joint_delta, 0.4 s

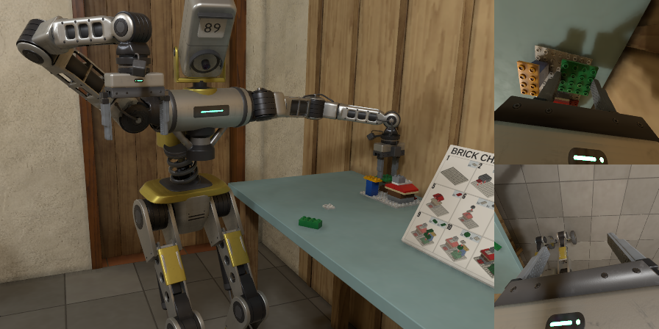R joints -13 129 30 103 -50 92 -151, 370 -321 344, 0 0 -100, 0 -100 0, 110. L joints 107 108 -111 69 -93 84 -46, 190 704 73, 0 0 -100, 13 99 0, 57. Torso joints 349. Base. Camera 1286 -647 497, -81 53 -23, 55 84 1

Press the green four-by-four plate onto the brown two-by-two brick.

L497498478497510477499490 B500500500
